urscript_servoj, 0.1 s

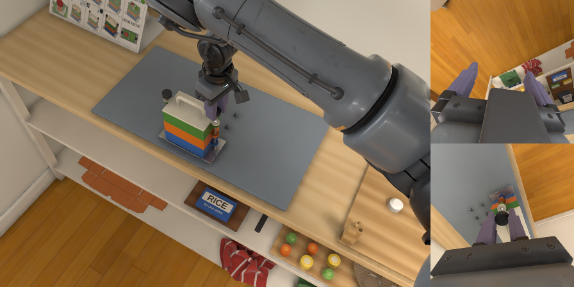R joints -64 138 -64 102 43 10 -173, 145 -674 1046, 0 0 -100, 88 47 0, 26. L joints 20 -6 -56 93 37 -113 21, 385 -76 1012, 0 0 -100, 0 -100 0, 94. Torso joints 597. Base. Camera 360 -93 1794, -20 -53 -82, -95 32 2
servoj([-1.1100, 2.4026, -1.1100, 1.7869, 0.7479, 0.1770, -3.0147]) # right
rq_move(184) # right
servoj([0.3491, -0.0990, -0.9822, 1.6162, 0.6458, -1.9684, 0.3595]) # left
rq_move(0) # left
set_torso([0.597])
set_base([0.000, 0.000, 0.0000])

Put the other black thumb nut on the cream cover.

servoj([-1.1194, 2.3918, -1.0951, 1.7783, 0.7389, 0.1709, -3.0152]) # right
rq_move(254) # right
set_base([0.000, 0.000, -0.0002])
